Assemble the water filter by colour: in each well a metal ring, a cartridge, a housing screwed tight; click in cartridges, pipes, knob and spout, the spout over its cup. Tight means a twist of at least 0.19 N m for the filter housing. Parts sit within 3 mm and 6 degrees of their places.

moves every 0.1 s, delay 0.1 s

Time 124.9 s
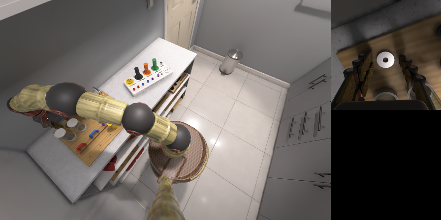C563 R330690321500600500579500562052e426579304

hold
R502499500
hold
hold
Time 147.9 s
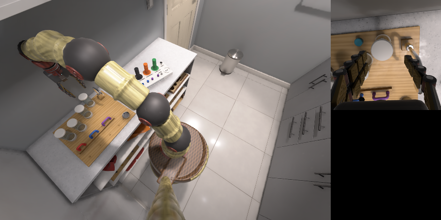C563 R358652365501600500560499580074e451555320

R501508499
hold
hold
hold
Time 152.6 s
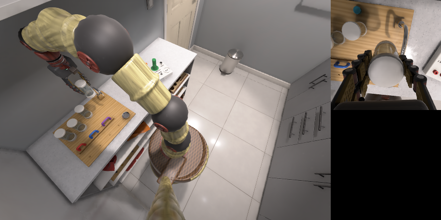C563 R384633359499600501539500592054e474538310

R541499507499491499500
R536500513500490499500
R538501520500488499500
R543501526500485500500
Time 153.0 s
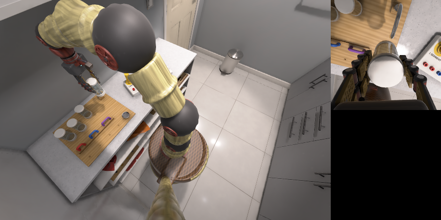C563 R400632361499600500525500597054e485534307

R547500531500485500500
R549500533500485500500
R548501534501485499500
R548501535501485499500
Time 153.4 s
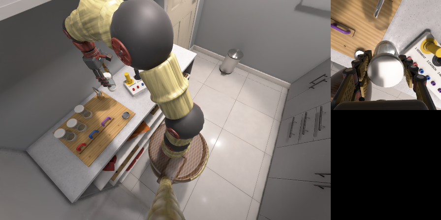C563 R418633373499600499504501600054e493532307

R547501535501485499500
R548501534501485499500
R548501534501486499500
R548500534501486499500
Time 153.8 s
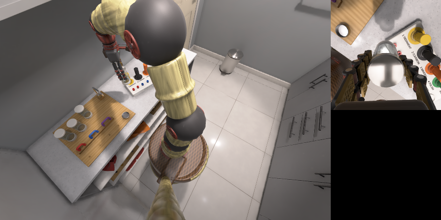C563 R437634388499600500482500598054e499532309

R547501534500485499500
R547501534500485500500
R547501535501486500500
R547500535501486499500
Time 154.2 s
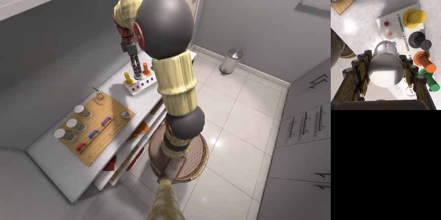C563 R456635402499600499462501593054e502532314

R547500534501485499500
R545501534501485499500
R541501535501484499500
R534501536501484499500
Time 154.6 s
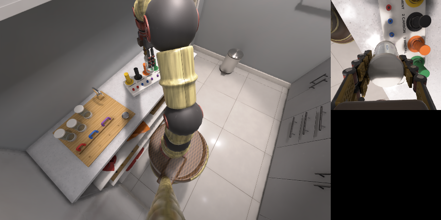C563 R475636417499600499443500582054e505534322

R524500533501487500500
R513500531501489500500
R502500535501488499500
R493501542501487499500
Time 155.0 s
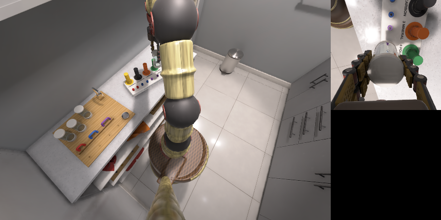C563 R485637431499600499428500570054e506538332

R485502545501486500500
R481504541501486501500
R482504530501490501500
R487505520501494500500
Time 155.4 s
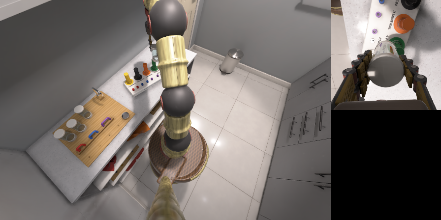C563 R480639448500600499416500554054e502547348

R493507511
R497509505
R499507501501500501500
hold
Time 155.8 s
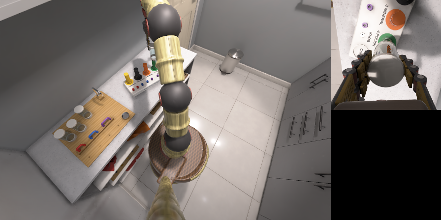C563 R477642455500600499413500549054e500552355

hold
R500497498
hold
hold
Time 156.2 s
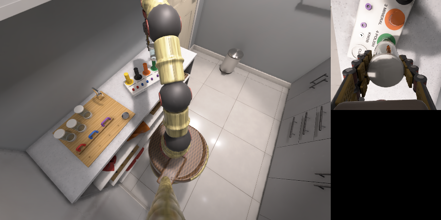C563 R476643455499600500413499549054e500552355

R500498498
R499497497
hold
hold
hold
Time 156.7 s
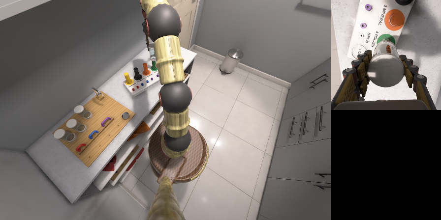C563 R476643455499600500413499549054e500552354

hold
R500504499
R500512500
R500524499501500499500
R500532499
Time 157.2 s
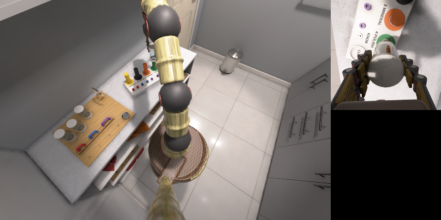C563 R476647455499600500413500549054e500553355

R500536498
R500534498
R500526498
R501518498
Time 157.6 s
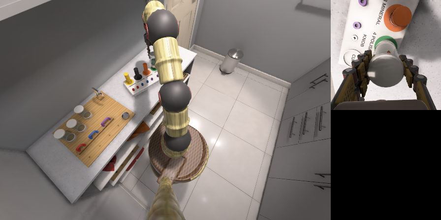C563 R476662455500600500413500549054e499557358

R501511498
R500507498
R500504498
hold
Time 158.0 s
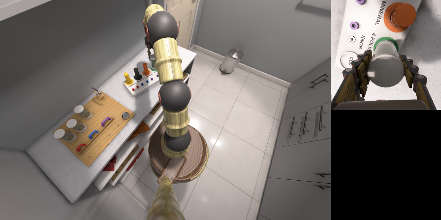C563 R476666456500600501413500549054e498558360

hold
R500504498500508500500
R500504498500518500500
R500504499500533500500
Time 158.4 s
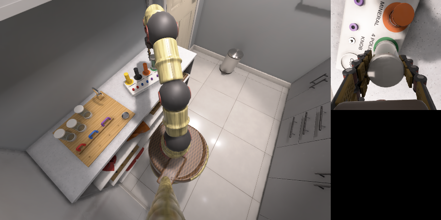C563 R475666456499600500417499555054e498559361

R500502499500547500500
R501501499500554500500
R501501499500556500500
R501501499500556500500
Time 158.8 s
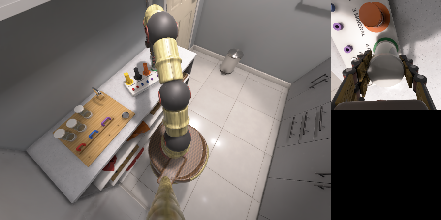C563 R476667456500600500468500595054e499559361

R501501499500556500500
R501501499500556500500
R501501499500556500500
R501501499500556500500
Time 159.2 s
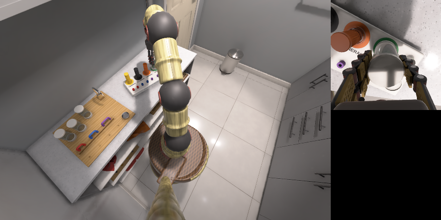C563 R476667456500600501546500589054e499559360

R501501499500555500500
R501501499500555500500
R501500499500556500500
R501500499500556500500
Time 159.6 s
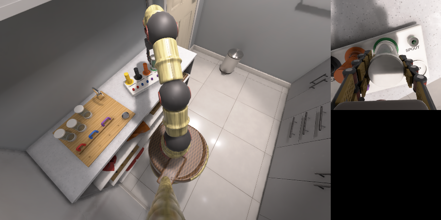C563 R476667455500600500595500530054e499559360

R501500500500556500500
R501500500500556500500
R501500500500556500500
R501500499500556501500
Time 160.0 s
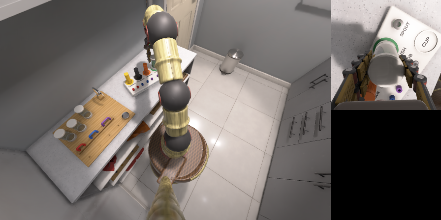C563 R476667456500600500588500453054e499559361

R501500499500556501500
R501500499500556500500
R501500499500556500500
R501500499500556500500
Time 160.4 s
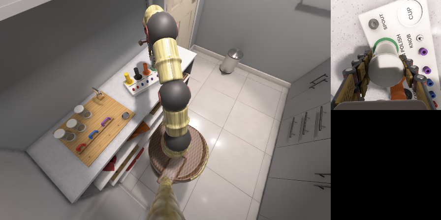C563 R476667455500600500528500404054e499559360

R501499499500556500500
R501499499500556500500
R501499499500556500500
R501499499500556500500
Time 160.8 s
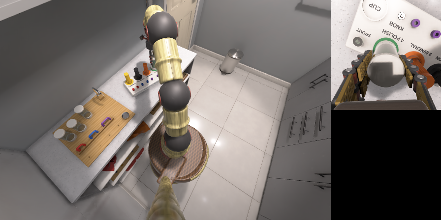C563 R476667455500600500451500413054e499559360

R501499499500552500500
R501499499500534500500
hold
hold
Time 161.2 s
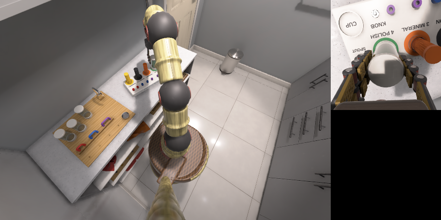C563 R476667455500600500411500455054e499559360

hold
R501499499500500500513
hold
hold
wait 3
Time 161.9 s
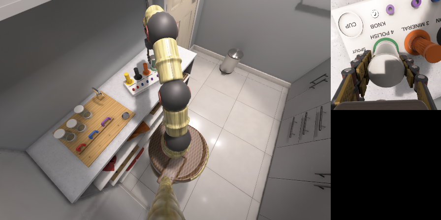C563 R476668455500600500411500455060e499559360

hold
hold
R500488498501496500500
R499472499500489500500
